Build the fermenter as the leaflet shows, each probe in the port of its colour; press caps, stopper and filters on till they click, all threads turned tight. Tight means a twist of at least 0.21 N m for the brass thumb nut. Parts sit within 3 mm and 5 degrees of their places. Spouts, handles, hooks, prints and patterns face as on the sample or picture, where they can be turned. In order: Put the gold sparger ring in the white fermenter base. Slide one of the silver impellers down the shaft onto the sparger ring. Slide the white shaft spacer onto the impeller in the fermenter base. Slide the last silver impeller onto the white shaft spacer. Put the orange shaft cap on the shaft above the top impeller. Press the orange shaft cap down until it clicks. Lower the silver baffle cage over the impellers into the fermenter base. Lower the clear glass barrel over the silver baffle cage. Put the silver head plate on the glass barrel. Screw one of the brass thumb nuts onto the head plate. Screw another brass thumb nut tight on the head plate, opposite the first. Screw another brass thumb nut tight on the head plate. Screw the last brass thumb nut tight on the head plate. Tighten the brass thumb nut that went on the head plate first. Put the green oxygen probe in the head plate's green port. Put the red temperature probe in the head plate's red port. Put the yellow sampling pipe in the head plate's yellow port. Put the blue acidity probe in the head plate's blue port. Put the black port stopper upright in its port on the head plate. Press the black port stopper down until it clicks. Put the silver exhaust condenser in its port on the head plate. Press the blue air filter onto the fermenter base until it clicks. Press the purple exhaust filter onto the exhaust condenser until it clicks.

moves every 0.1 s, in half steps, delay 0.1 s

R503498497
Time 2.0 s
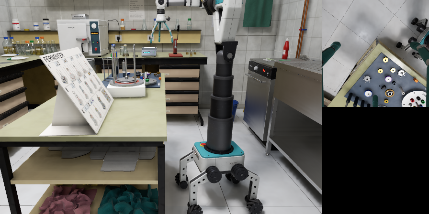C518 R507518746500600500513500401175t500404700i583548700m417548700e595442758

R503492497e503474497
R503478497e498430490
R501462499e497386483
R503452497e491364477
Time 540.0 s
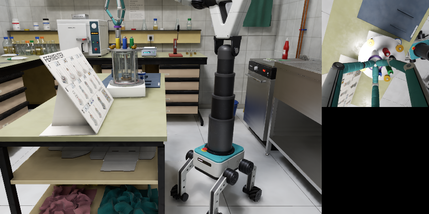C518 R448488581500600501599500487002t500492698i507503698m495503698e474429664

R504492501t500498500i501500500m499500500
Rt500498500i501500500m498501500
R506492500t500498500i502501500m498501500
Rt500497500i503502500m497502500
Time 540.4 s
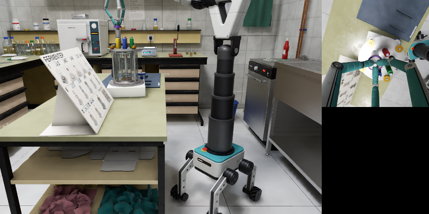C518 R448488582501600502599499487007t500489699i509504699m492505699e474429664

R506494500m498501500
Rm497502500
Rt500499500i501501500
Rt500499500m497501500
Rt500498500i501501500
Rt500499501m499501501
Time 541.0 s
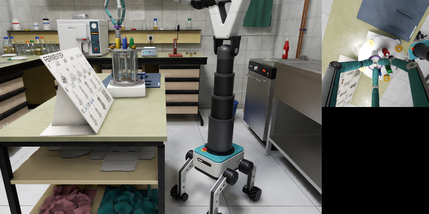C518 R448488582501600502599499487015t500486699i512507699m488507699e474428664

R504492499t500493501i506504501m495503501
R504480499t500488500i510506500m490506500
R504458499t500487500i511507500m489506500
R503434500
R504426501
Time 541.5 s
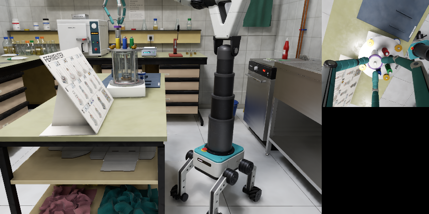C518 R448485581501600502599499487037t500474699i521512699m479512699e474428664

R506434500
R506454500e504480496
hold
R503488500
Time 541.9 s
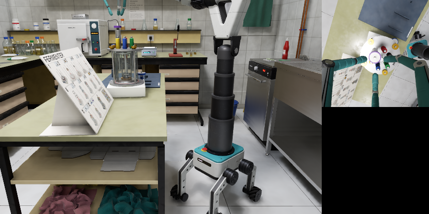C518 R449475581501600502599499487044t500471700i525514699m476514700e475424662

hold
hold
hold
hold
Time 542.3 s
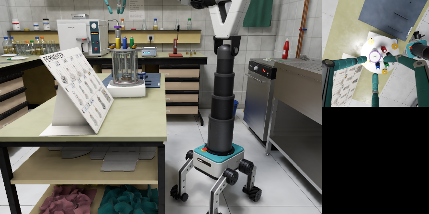C518 R448474582501600502599499487044t500471700i525514699m476514700e475423662

hold
hold
hold
hold
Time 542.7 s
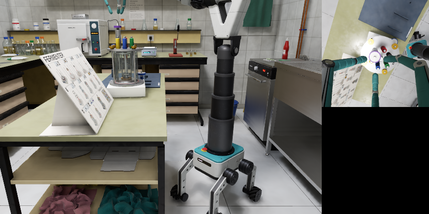C518 R448474582501600502599499487044t500471700i525514699m476514700e475422662

hold
hold
hold
hold
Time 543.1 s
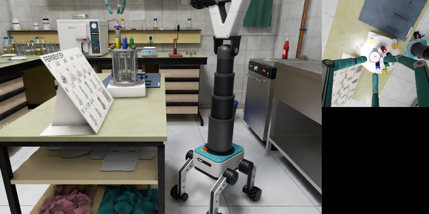C518 R448474582501600502599499487044t500471700i525514699m476514700e475422662

done
